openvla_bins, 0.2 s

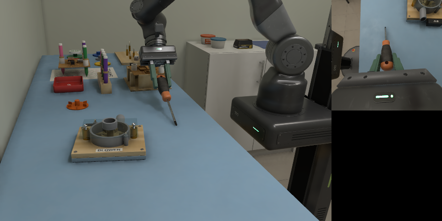R -11 -81 930, 15 96 -26, -96 8 -26, 32. Base. Camera 1172, 3 -92 -38

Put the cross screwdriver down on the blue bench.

125 145 143 128 128 128 50 128 128 128
